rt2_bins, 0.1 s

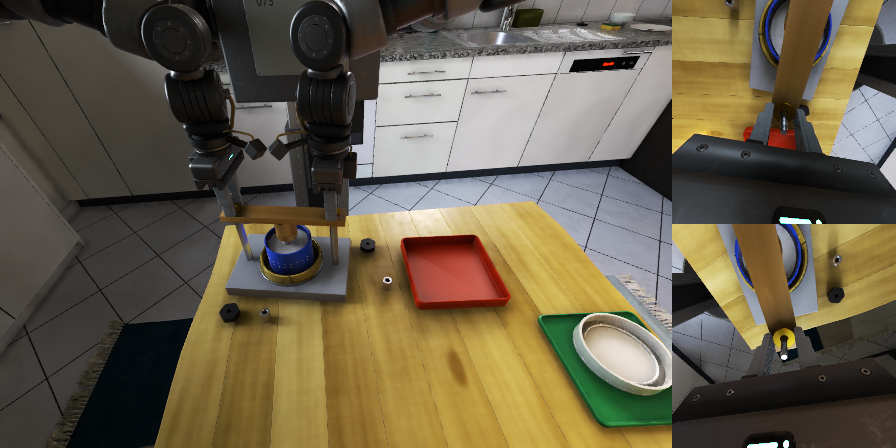R 403 -126 962, 0 0 -100, 100 -8 0, 29. L 416 73 961, 0 0 -100, -100 7 0, 29. Base. Camera 871 103 1324, -75 -4 -66, -3 100 -3

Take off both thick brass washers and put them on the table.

0 128 128 136 128 128 128 206 128 128 135 128 128 128 206 128 128 128
